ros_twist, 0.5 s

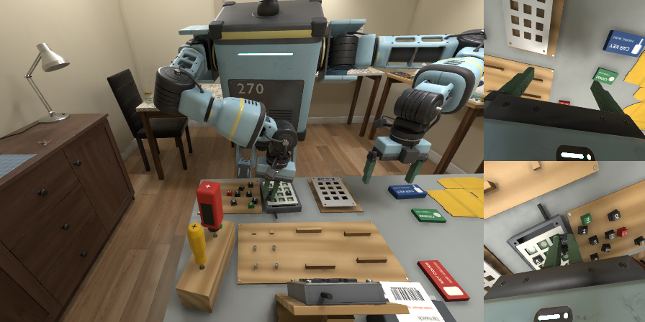R 357 42 40, 4 -14 -99, 5 -99 14, 14. L 345 370 127, 1 -1 -100, -17 99 -1, 110. Base. Camera 901 62 510, -83 -16 -53, -17 98 -3

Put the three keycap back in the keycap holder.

right_twist: {linear: {x: 0.005, y: -0.030, z: 0.050}, angular: {x: 0.02, y: 0.01, z: 0.00}}
right_gripper: {position: 0.010}
left_twist: {linear: {x: 0.000, y: 0.000, z: 0.000}, angular: {x: 0.00, y: 0.00, z: 0.00}}
left_gripper: {position: 0.110}
cmd_vel: {linear: {x: 0.000, y: 0.000}, angular: {z: 0.000}}
